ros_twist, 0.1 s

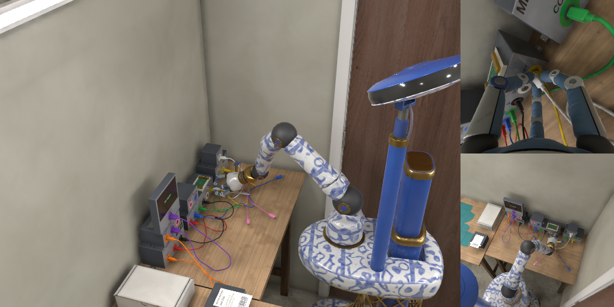R 632 -245 876, 83 -12 -55, -54 10 -84, 14, tips 0 -15 146, 13 7 146, -13 7 146. Base. Camera 140 1453 2189, 20 -82 -54, -98 -21 -4

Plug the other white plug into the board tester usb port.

twist: {linear: {x: -0.008, y: -0.002, z: -0.004}, angular: {x: -0.10, y: -0.25, z: 0.00}}
gripper: {position: 0.013}
thumb: {thumb_x: 0.000, thumb_y: 0.012, thumb_z: -0.001}
index: {index_x: 0.000, index_y: 0.000, index_z: 0.000}
middle: {middle_x: 0.000, middle_y: 0.000, middle_z: 0.000}
cmd_vel: {linear: {x: 0.000, y: 0.000}, angular: {z: 0.00}}
